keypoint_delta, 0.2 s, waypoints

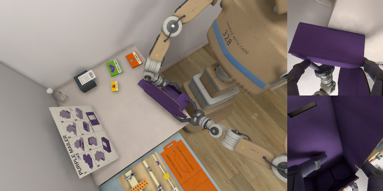R 122 944 345, 64 72 -28, 74 -49 46, 48, tips 0 -24 143, 0 41 148. L 156 902 237, -62 49 62, -60 21 -77, 103, tips 0 59 146, 0 -60 146. Base. Camera 971, -7 94 34, 100 7 0

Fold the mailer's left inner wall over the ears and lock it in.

R500505501498503499505496502t500487504i500492499 L497493509513522476499538480t500498500i500500500 B500499500
